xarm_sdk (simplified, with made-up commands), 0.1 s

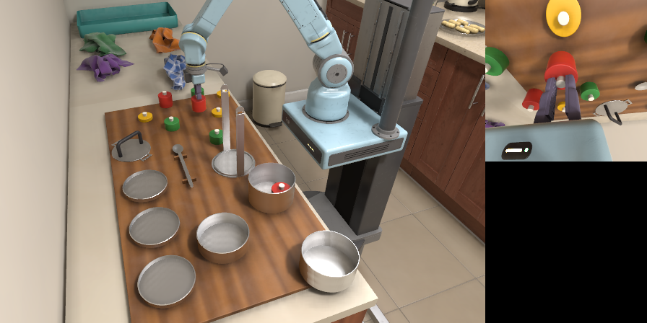R 488 -147 937, 0 0 -100, 0 100 0, 15. Base. Camera 730 971 1544, -27 -74 -62, -94 34 0
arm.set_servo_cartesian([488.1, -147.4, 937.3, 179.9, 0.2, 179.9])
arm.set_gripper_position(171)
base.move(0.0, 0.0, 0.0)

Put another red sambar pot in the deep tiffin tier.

arm.set_servo_cartesian([464.7, -99.4, 952.8, 179.9, 0.1, 180.0])
arm.set_gripper_position(0)
